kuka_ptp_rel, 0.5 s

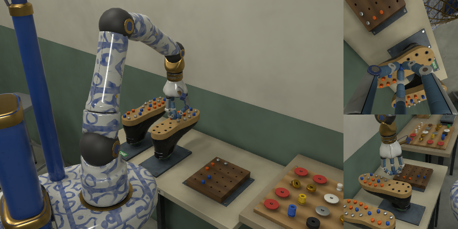R joints -45 21 -13 105 5 55 -112, 416 245 211, 0 -1 -100, -79 61 0, 8, tips 0 -11 146, 10 6 147, -11 6 146. Torso joints 536. Base. Camera -112 -859 862, 37 80 -47, 90 -43 -2

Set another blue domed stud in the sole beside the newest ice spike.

PTP_REL {A1 -1.97, A2 3.35, A3 1.62, A4 -2.35, A5 0.15, A6 -1.06, A7 3.56}
GRIP(0.0)
